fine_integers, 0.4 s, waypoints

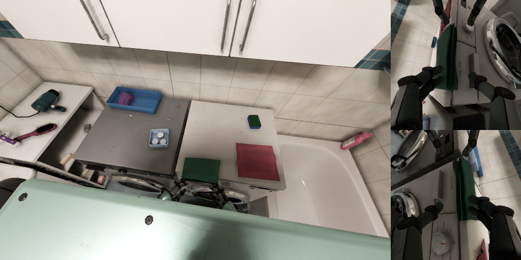R 257 -59 860, 68 65 -34, 45 1 89, 46, tips 0 -32 145, 12 31 147, -12 31 147. L 257 90 860, 70 -62 -35, -45 0 -89, 46, tips 0 32 145, 12 -31 147, -12 -31 147. Base. Head 9 57. Camera 118 11 1641, 53 8 -84, 15 -99 0
25691,-5890,86033,12556,20046,15996,4602,0,-3233,14532,1151,3073,14655,-1152,3085,14662,25711,8994,85985,-12796,19790,-15810,4577,0,3219,14528,1152,-3081,14662,-1151,-3055,14675,0,0,0,1492,10005

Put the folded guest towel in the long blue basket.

25916,-6021,84965,11530,19470,16247,4625,0,-3238,14528,1151,3088,14653,-1151,3140,14662,25915,9032,85016,-11782,19234,-16048,4597,0,3239,14530,1151,-3098,14660,-1152,-3069,14672,1,6,0,1472,10000
